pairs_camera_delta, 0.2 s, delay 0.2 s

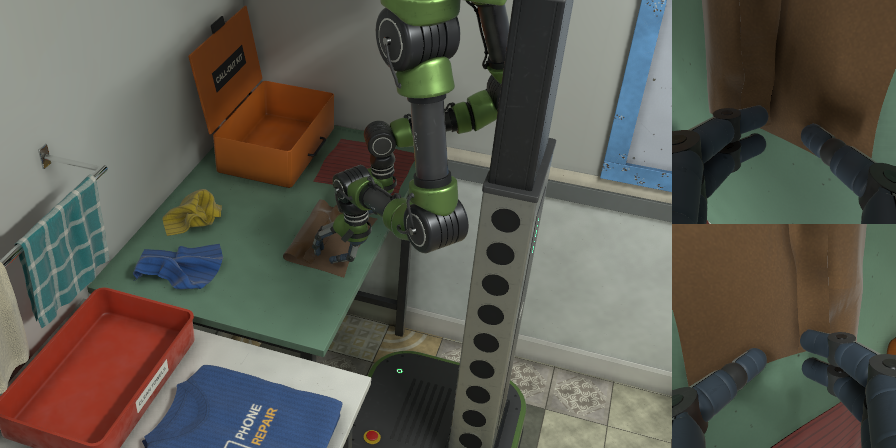R 51 -45 2316, -51 56 65, -79 -61 -10, 25, tips 0 -22 145, 12 20 146, -12 20 147. L -22 73 2159, -52 55 65, 78 61 11, 24, tips 0 21 146, 12 -20 147, -12 -20 147. Base. Camera 1401, 1 -80 -60

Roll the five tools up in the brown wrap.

R: position x=+11 y=-4 z=-8 rotation rx=-3.5 ry=+6.1 rz=-8.0 grip=+8 thumb thumb_x=+0 thumb_y=-5 thumb_z=+0 index index_x=+0 index_y=+4 index_z=+0 middle middle_x=+0 middle_y=+4 middle_z=+0 | L: position x=+12 y=-5 z=-8 rotation rx=-3.4 ry=+6.1 rz=-8.1 grip=+8 thumb thumb_x=+0 thumb_y=+4 thumb_z=+0 index index_x=+0 index_y=-4 index_z=+0 middle middle_x=+0 middle_y=-4 middle_z=+0 | base forward=+0 left=+0 turn_left=+0.0
